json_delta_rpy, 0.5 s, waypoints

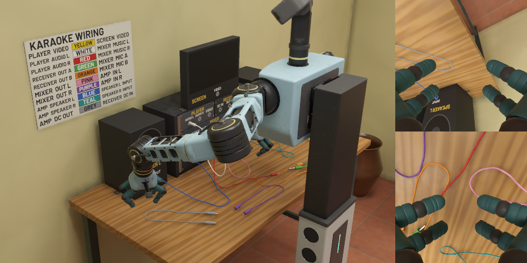R 294 -129 112, 1 -1 -100, 98 21 0, 33, tips 19 -24 109, 19 25 109, -19 25 110, -19 -24 109. L 291 485 191, 27 -16 -95, 51 86 0, 57, tips 19 36 119, 19 -37 119, -19 -37 119, -19 36 119. Base. Camera -706 1323 1015, 61 -67 -41, -74 -67 -1

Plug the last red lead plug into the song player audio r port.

{"right": {"position": {"x": -35.6, "y": -38.2, "z": -95.2}, "rotation": {"roll": 0.9, "pitch": 0.3, "yaw": -33.8}, "thumb": {"thumb_x": 0.0, "thumb_y": 0.0, "thumb_z": -0.1}, "index": {"index_x": 0.0, "index_y": 0.6, "index_z": 0.2}, "middle": {"middle_x": 0.0, "middle_y": -0.1, "middle_z": 0.1}, "ring": {"ring_x": 0.0, "ring_y": 0.1, "ring_z": 0.1}}, "left": {"position": {"x": 0.1, "y": 0.2, "z": -0.1}, "thumb": {"thumb_x": 0.0, "thumb_y": 0.4, "thumb_z": -0.3}, "index": {"index_x": 0.0, "index_y": -0.3, "index_z": 0.0}, "middle": {"middle_x": 0.0, "middle_y": -0.6, "middle_z": 0.5}, "ring": {"ring_x": 0.0, "ring_y": -0.3, "ring_z": 0.0}}}
